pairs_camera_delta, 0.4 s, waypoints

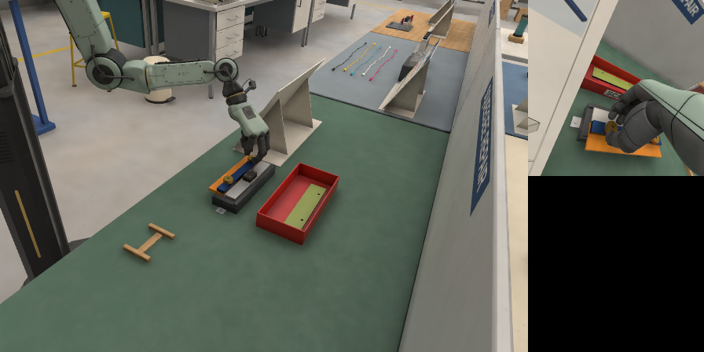R -36 -70 1189, -10 81 58, 67 48 -57, 23, tips 18 34 149, 31 75 150, 8 77 150, -14 51 68. Base. Camera 712, 10 -81 -57

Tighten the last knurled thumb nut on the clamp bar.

position x=+2 y=-30 z=-20 rotation rx=+1.0 ry=-16.3 rz=-17.1 grip=+24 thumb thumb_x=+1 thumb_y=-13 thumb_z=+0 index index_x=-1 index_y=+15 index_z=+0 middle middle_x=+0 middle_y=+14 middle_z=+0 ring ring_x=+0 ring_y=-1 ring_z=+6 | base forward=+0 left=+0 turn_left=+0.0
